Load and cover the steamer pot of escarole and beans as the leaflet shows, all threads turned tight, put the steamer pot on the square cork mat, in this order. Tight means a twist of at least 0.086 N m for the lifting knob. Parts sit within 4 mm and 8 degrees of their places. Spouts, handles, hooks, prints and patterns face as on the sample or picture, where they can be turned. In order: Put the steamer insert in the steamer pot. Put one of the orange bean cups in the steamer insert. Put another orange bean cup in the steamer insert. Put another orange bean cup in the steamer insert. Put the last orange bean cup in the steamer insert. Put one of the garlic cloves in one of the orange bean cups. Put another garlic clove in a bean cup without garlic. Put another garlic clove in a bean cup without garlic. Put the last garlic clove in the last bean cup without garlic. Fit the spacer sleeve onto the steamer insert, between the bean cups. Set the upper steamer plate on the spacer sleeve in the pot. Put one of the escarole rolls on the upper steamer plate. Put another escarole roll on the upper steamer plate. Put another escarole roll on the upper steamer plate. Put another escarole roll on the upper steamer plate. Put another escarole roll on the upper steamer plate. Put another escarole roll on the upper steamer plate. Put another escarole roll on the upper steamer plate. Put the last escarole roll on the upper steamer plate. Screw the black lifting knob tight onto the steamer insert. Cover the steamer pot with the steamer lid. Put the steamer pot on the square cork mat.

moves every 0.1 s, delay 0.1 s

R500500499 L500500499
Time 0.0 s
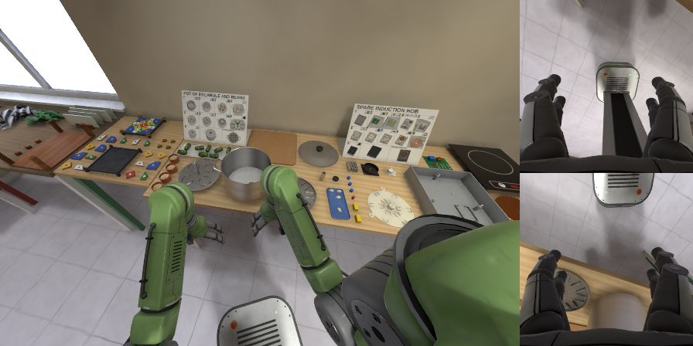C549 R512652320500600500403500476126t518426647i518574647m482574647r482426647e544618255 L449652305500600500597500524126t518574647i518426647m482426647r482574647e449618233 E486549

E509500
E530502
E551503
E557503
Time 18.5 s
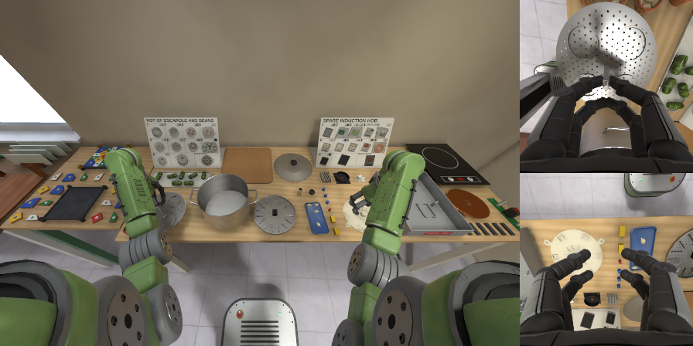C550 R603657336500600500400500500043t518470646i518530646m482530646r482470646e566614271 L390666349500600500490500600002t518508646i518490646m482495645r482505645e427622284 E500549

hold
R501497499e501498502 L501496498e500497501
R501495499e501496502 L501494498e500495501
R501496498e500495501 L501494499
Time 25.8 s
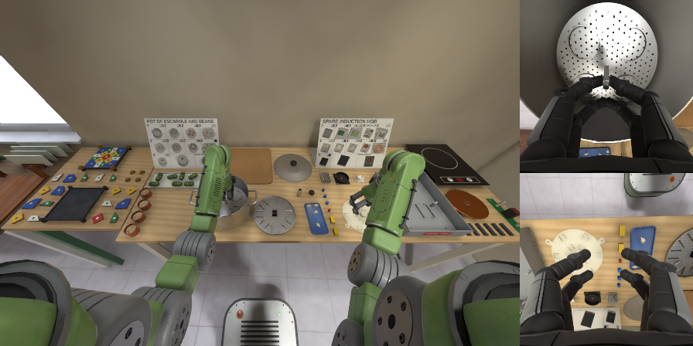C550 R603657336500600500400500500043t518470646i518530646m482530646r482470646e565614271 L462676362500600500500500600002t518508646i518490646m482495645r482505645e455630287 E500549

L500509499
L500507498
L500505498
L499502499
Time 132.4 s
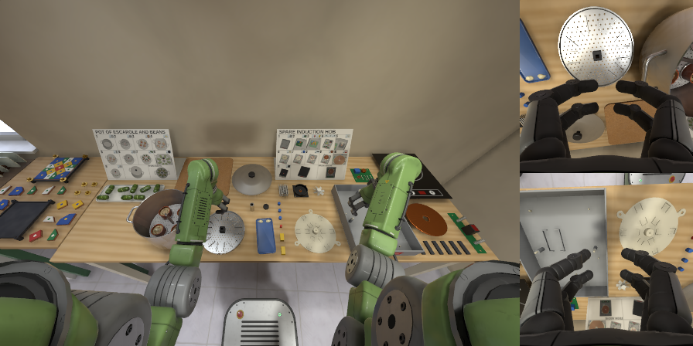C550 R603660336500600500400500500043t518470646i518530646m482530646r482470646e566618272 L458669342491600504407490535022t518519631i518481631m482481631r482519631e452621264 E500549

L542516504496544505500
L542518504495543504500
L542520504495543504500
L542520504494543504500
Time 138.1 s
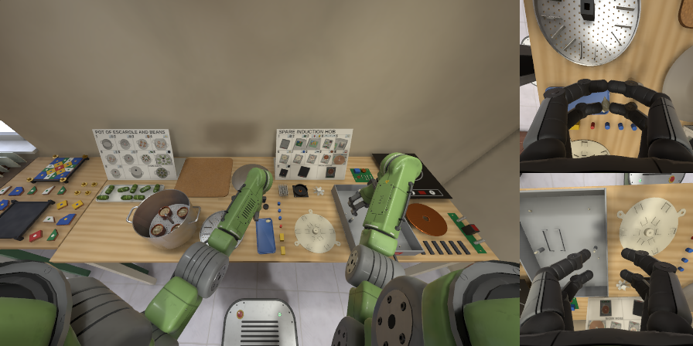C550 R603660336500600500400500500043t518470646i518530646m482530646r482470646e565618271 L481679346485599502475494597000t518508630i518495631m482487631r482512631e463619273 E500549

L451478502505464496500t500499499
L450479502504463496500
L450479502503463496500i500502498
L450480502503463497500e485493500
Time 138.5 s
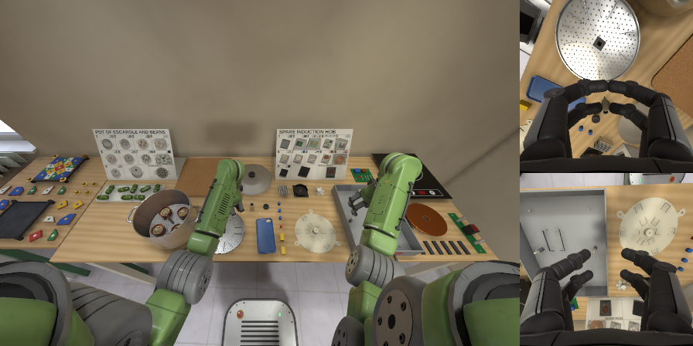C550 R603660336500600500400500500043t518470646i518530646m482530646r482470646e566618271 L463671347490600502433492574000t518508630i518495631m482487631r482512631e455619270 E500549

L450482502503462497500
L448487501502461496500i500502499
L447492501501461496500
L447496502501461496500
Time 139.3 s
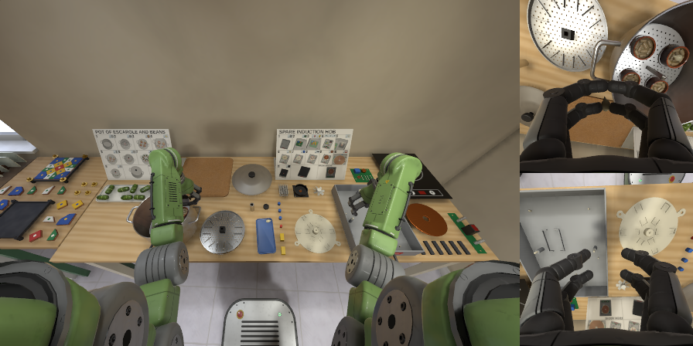C550 R603660336500600500400500500043t518470646i518530646m482530646r482470646e566618271 L415665349503600500410502457000t518508630i518495630m482487631r482512631e439618277 E500549

L447500501499460497500
L448499501498461497500
L451500501498463497500t500498499i500503499
L460506501498469497500
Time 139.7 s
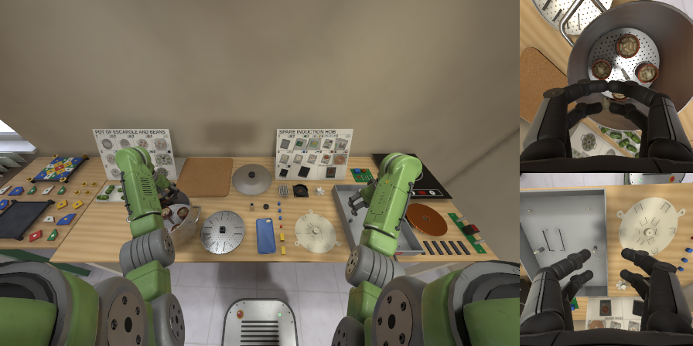C550 R603660336500600500400500500043t518470646i518530646m482530646r482470646e566618271 L394666350508600500448504415000t518508630i518495630m482487631r482512631e428617284 E500549

L470515500499477498500e482501508
L483527500499487500500
L494536499500495501500t500499499
L500540499
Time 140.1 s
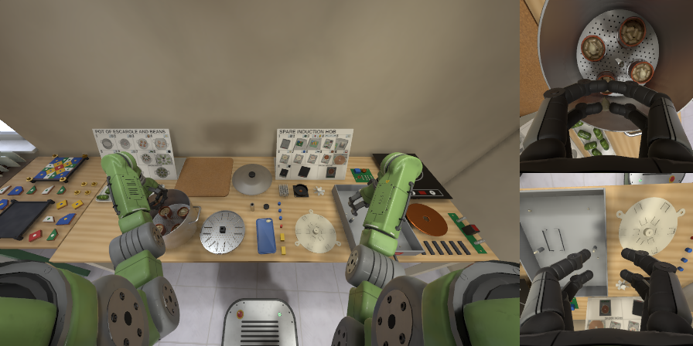C550 R603659336500600500400500500043t518470646i518530646m482530646r482470646e566618271 L387676351510599499464503407000t518508630i518495631m482487631r482512631e423620286 E500549

L502538499501500501500
L502529499
L501518499
L501508499
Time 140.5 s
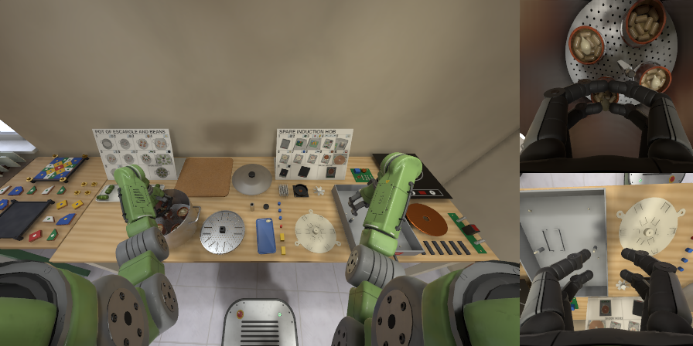C550 R603659336500600500400500500043t518470646i518530646m482530646r482470646e566618271 L387689351509600500464503407000t518508630i518495630m482487631r482512631e423625285 E500549

hold
hold
hold
hold
hold
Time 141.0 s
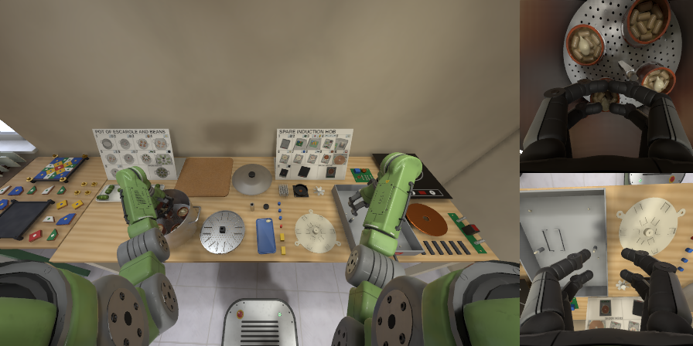C550 R603659336500600500400500500043t518470646i518530646m482530646r482470646e566618271 L387690351509600500464503407000t518508630i518495630m482487631r482512631e423625285 E500549

L501499499
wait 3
L500504500
L500508501
L500509501
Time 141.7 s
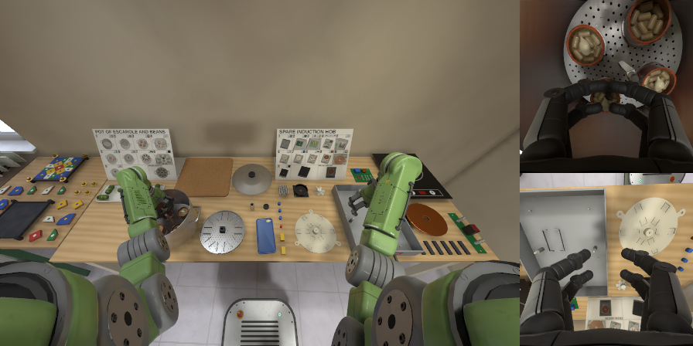C550 R603659336500600500400500500043t518470646i518530646m482530646r482470646e566618271 L387691351509600500464503407000t518508630i518495630m482487631r482512631e423626286 E500549

L500508500
L501507499
L501506498500501500500i500502498
Lt500501500i500499500m500503499r500498499
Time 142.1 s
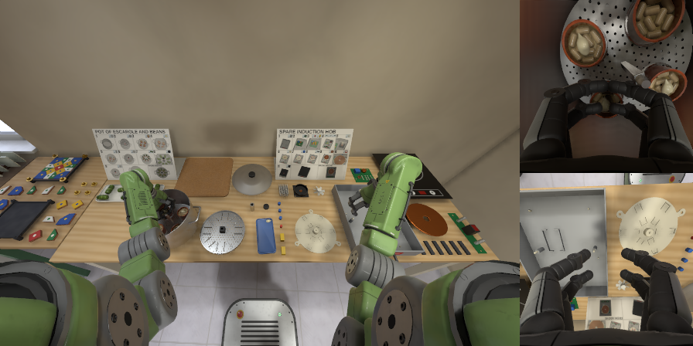C550 R603659336500600500400500500043t518470646i518530646m482530646r482470646e566618271 L388695351509600500463503407000t518508630i518495630m482487631r482512631e423626286 E500549

L500501499t500505500i500493500m500500499r500501499
Lt500507501i500490501m500498500r500503500
Lt500506500i500490500
Li500494500m500498500r500504501
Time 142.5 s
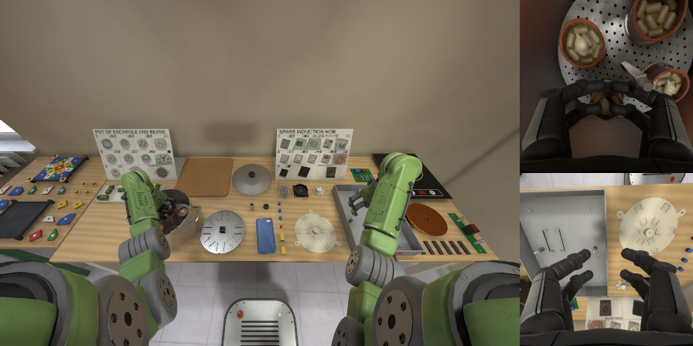C550 R603660336500600500400500500043t518470646i518530646m482530646r482470646e566618271 L387695351509600500463503407011t518514631i518487631m482486631r482513630e423626286 E500549

Lt500501500i500498500r500504501
Lr500504501
L500499498m500499500r500504501
L500495498
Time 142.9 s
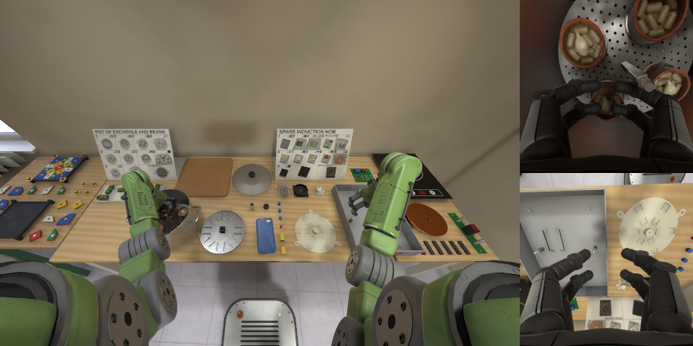C550 R603660336500600500400500500043t518470646i518530646m482530646r482470646e566618271 L387695351509600500463503407015t518515631i518485631m482485630r482515630e423626286 E500549

L500491498501501499500t500502500i500497500m500497500r500506501
L501491497501507499500t500508500i500492500m500492500r500508500
L501492496501514500500t500503500i500497500m500497500r500501500
L501494495501519500500t500506500i500494500m500494500r500504500
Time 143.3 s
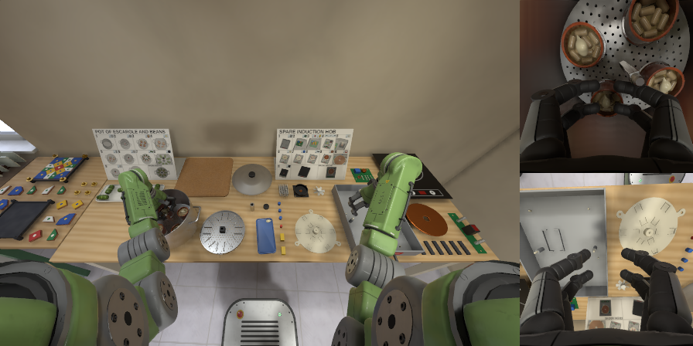C550 R603659336500600500400500500043t518470646i518530646m482530646r482470646e566618271 L388692350510600500453504412025t518521631i518480631m482480630r482522631e423626285 E500549

L500495495500520500500t500509501i500491500m500491500r500508500
L499497496497520500500t500514503i500485504m500485504r500514504
L497498498495519499500t500513506i500486506m500486506r500514506
L497499498495516499500
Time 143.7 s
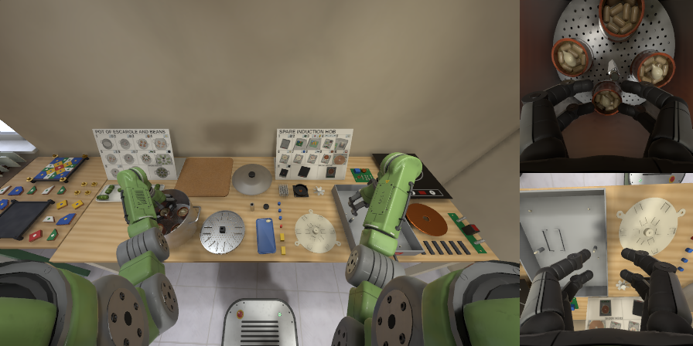C550 R603659336500600500400500500043t518470646i518530646m482530646r482470646e566618271 L387691349510599495432503427045t518531633i518470633m482470633r482530633e422623288 E500549

L498499498496512499500
L499499498497507499500
L500499499499502500500
hold
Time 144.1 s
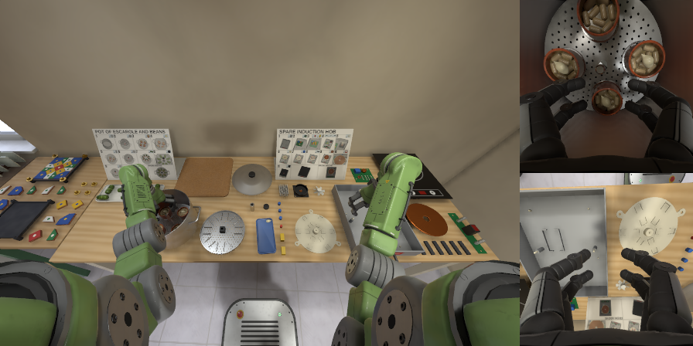C550 R603659336500600500400500500043t518470646i518530646m482530646r482470646e566618271 L386691348510599488421500438056t518536637i518464637m482464636r482537637e421620290 E500549

hold
L500501498
L500505499
L500507499
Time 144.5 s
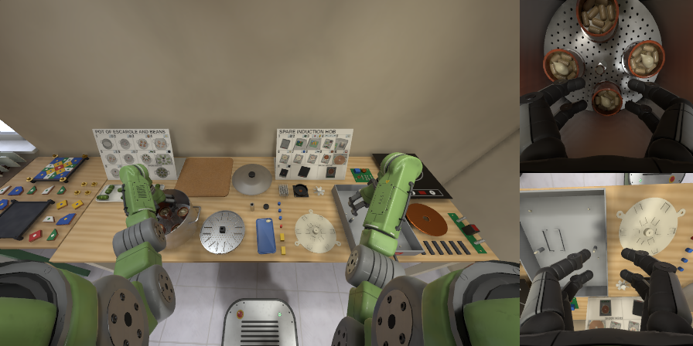C550 R603659336500600500400500500043t518470646i518530646m482530646r482470646e566618271 L386692348509599488422500438056t518536637i518464637m482464636r482537637e421621291 E500549

L500508499
L500508498501499501500
L500506499
hold
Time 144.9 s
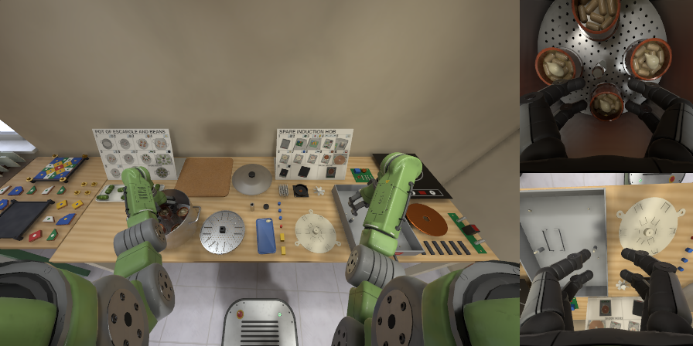C550 R603659336500600500400500500043t518470646i518530646m482530646r482470646e566618271 L386696348509599489422500437056t518536637i518464637m482464636r482537637e421622290 E500549

hold
hold
Lt500496495i500505494m500505494r500495494
Lt500495494
Lm500505495r500495495
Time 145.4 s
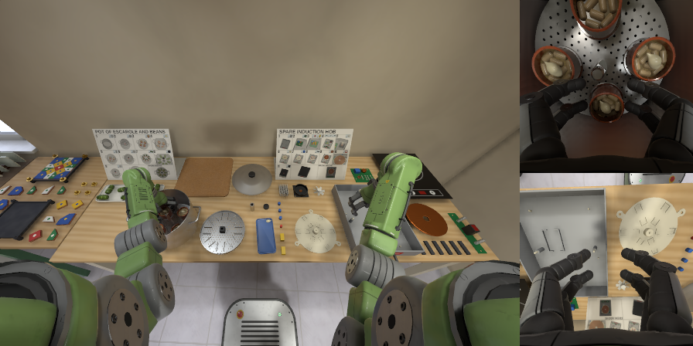C550 R603659336500600500400500500043t518470646i518530646m482530646r482470646e566618271 L386696349509599489422500437049t518533633i518468633m482467633r482534633e421622290 E500549

Li500502498m500499500r500501501
hold
Lt500499499r500501502
Lt500501503i500502499m500503499r500497499
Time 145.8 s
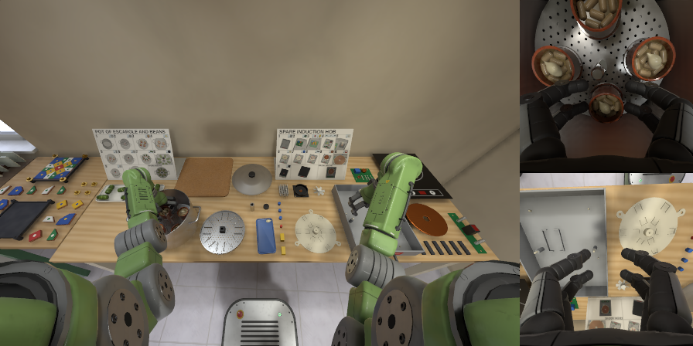C550 R603659336500600500400500500043t518470646i518530646m482530646r482470646e566618271 L386696349509599489422500437045t518531631i518470631m482466632r482534634e421622290 E500549

Lt500499502i500506498m500508497r500492496
Lt500497501i500509497m500511495r500488495
Lt500496499i500509498m500510496
hold
Lt500502499i500493502m500502500r500498499
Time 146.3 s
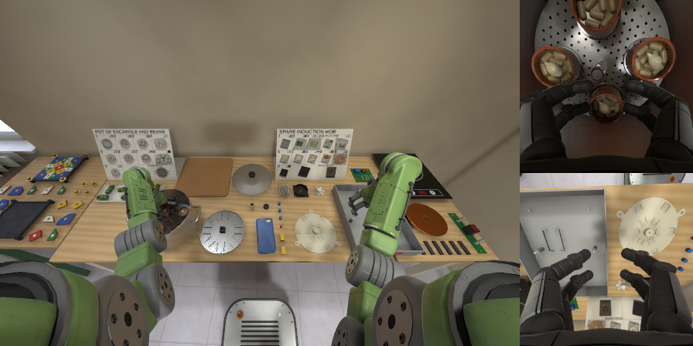C550 R603659336500600500400500500043t518470646i518530646m482530646r482470646e566618271 L386696349509599489422500437033t518528632i518479628m482469631r482532632e421622290 E500549

L500499499500499500500t500502499r500497499
L501499499500496500500r500497498
L502499499500492500500m500503499r500496498
L502499500500487500500m500504499r500495498
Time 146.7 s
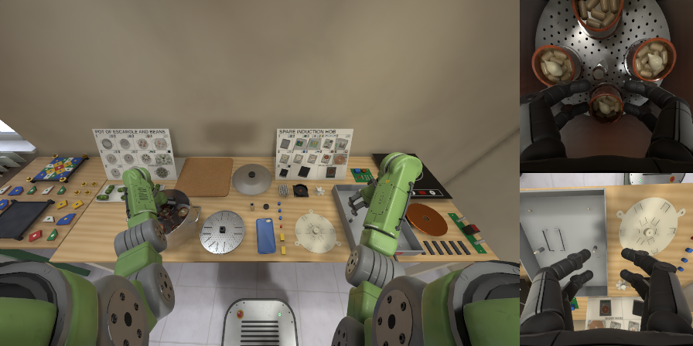C550 R603659336500600500400500500043t518470646i518530646m482530646r482470646e566618271 L386696349509599489425500434043t518530631i518471630m482468631r482533631e421622290 E500549

L502499500500487500500
L502499500500490500500m500505499
L501499499500494500500t500504503i500494505m500499504r500501504
Lt500506505i500493506m500497506r500502506
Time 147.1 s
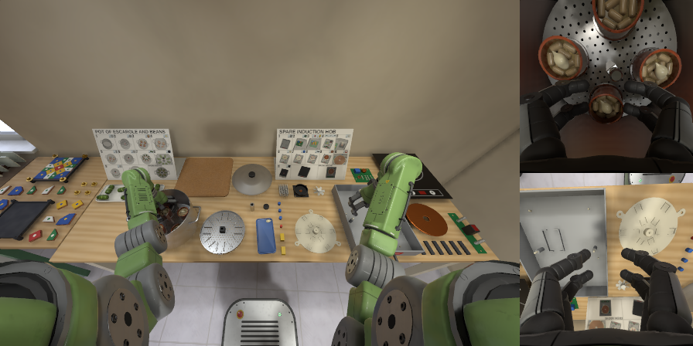C550 R603659336500600500400500500043t518470646i518530646m482530646r482470646e566618271 L387696349511599491437500422045t518531631i518469631m482467632r482533632e421623290 E500549

L501499499m500497507r500502507
Lm500497504r500502504
Lm500499501r500502501
Li500500501m500500499r500501499
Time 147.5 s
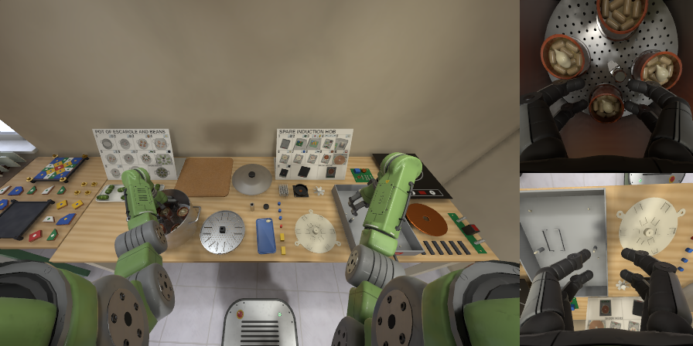C550 R603659336500600500400500500043t518470646i518530646m482530646r482470646e566618271 L387696349511599491438500422057t518536636i518463636m482464638r482535638e421623290 E500549

L500496499
L500490499t500501501
L500486499
L501485499
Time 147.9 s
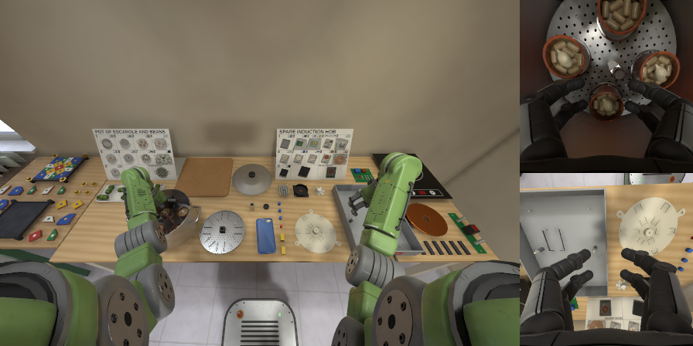C550 R603659336500600500400500500043t518470646i518530646m482530646r482470646e566618271 L387693349511599491438500422057t518537637i518463637m482464637r482536637e421622290 E500549

L501489499
L500495498
hold
hold
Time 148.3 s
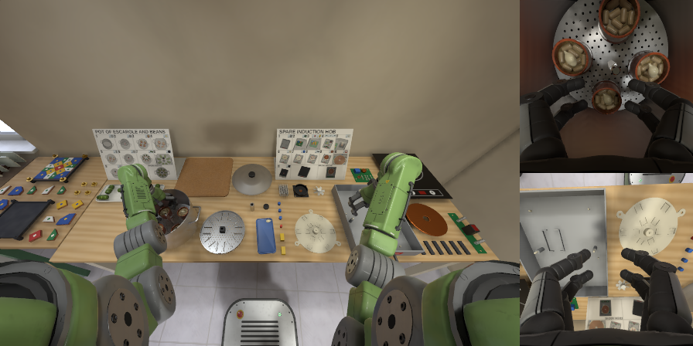C550 R603659336500600500400500500043t518470646i518530646m482530646r482470646e566618271 L387690349511599491437500422058t518537637i518463637m482464637r482536637e421622289 E500549

hold
L501493499
L501484499
L502471497e501488499
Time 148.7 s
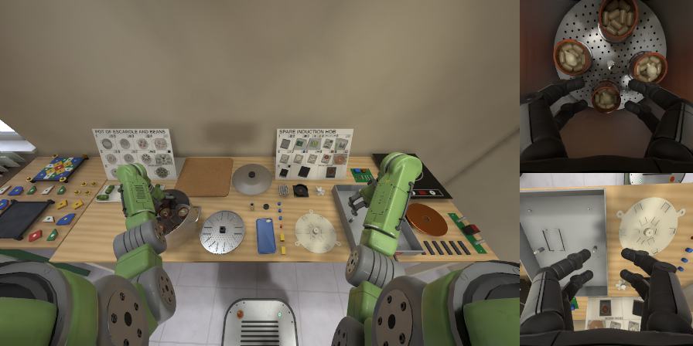C550 R603659336500600500400500500043t518470646i518530646m482530646r482470646e566618271 L387686349511599491437500422058t518537637i518463637m482464637r482536637e421621289 E500549

L503461496e502484497
L506457496500501500500e503483498
L510460497500504500500t500498497i500503496m500502496r500498496e504483499
L521471498501511499500t500491494i500509494m500507494r500492494
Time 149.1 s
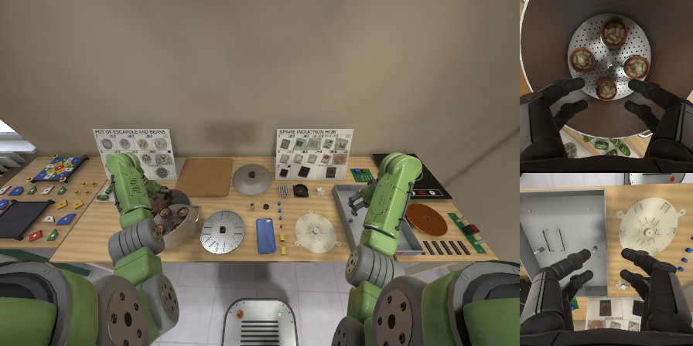C550 R603660336500600500400500500043t518470646i518530646m482530646r482470646e566618271 L390670348510599492436500423057t518536636i518464636m482465636r482536636e423614287 E500549

L533484499502518499500t500488494i500512494m500511494r500489494
L544494498503524500500i500511497m500511497r500489497
L551498498503528500500i500506499m500509499r500494499
L555499497503529499500t500498500i500505500r500495500
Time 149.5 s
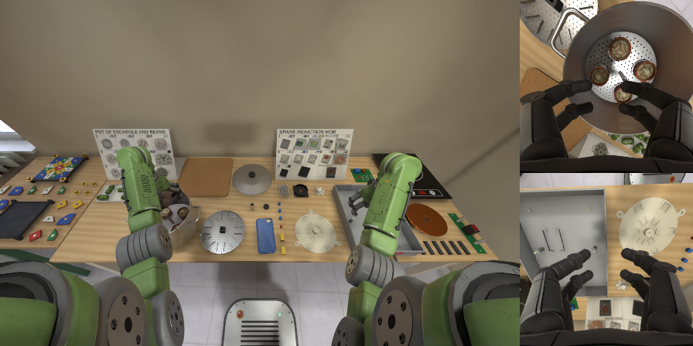C550 R603660336500600500400500500043t518470646i518530646m482530646r482470646e566618271 L410666348507599493411503454032t518525631i518476631m482477631r482524631e433615282 E500549

L554499497503529499500t500497500i500505500m500505500r500495500
L553500498502529500500i500501500m500501500r500499500
L553500498502529500500t500496499i500503498m500503498r500497498
L553500498502529500500t500499500i500502500m500501500r500498500e520498491
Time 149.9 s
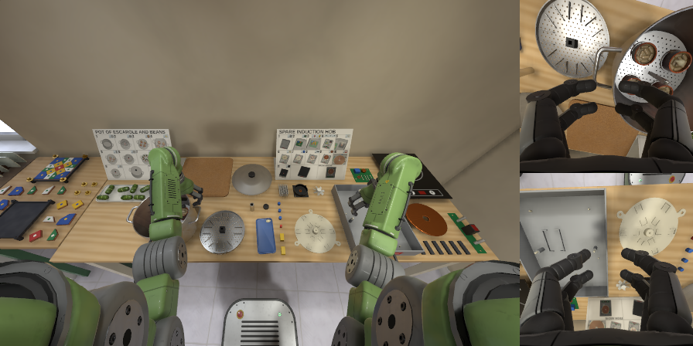C550 R603660336500600500400500500043t518470646i518530646m482530646r482470646e566618271 L431666347504600494400504492027t518522630i518479631m482480631r482521631e443617276 E500549

L552501498502529500500t500501500i500501500m500501500r500499500
L553503498502529500500t500499499i500504499m500504499r500496499
L552506498501529500500t500498500i500501500m500501500r500499500
L551511498501528500500i500502499m500502499r500498499
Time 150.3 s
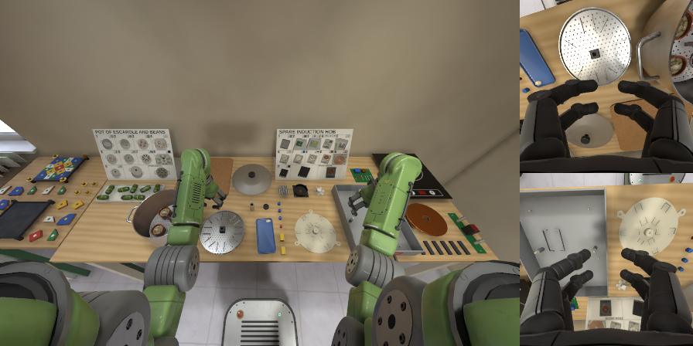C550 R603660336500600500400500500043t518470646i518530646m482530646r482470646e566618271 L457668347500600495409502541022t518520630i518482630m482483630r482518630e451617274 E500549

L550515498501528500500t500496499i500505498m500504498r500495498
L550517498501527500500t500499501i500499501m500498501r500501501
L549518497501527500500
L549518498501527500500t500501501
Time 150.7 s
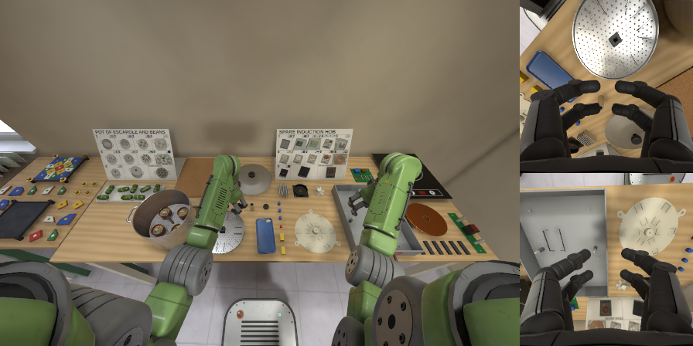C550 R603660336500600500400500500043t518470646i518530646m482530646r482470646e566618271 L479676346497600497433500574020t518519631i518482630m482482630r482518630e458620274 E500549

L549519498501527501500
L549519498500527501500e520499509
L547519498500526500500
L539521498500522500500
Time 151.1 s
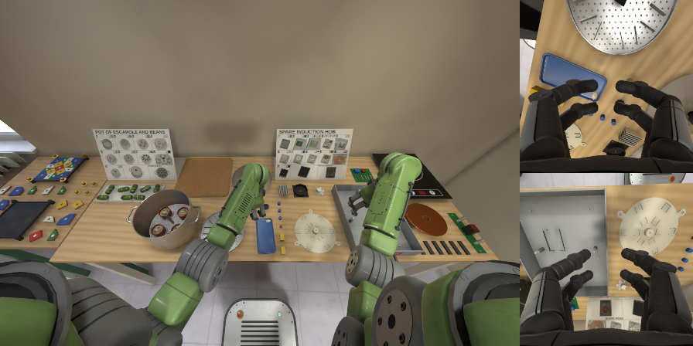C550 R603660336500600500400500500043t518470646i518530646m482530646r482470646e565618271 L497684346494600498463500593022t518519631i518481631m482481631r482519631e467620278 E500549

L528523498500516500500
L514520499500509500500
L504515500
L499508499501500499500
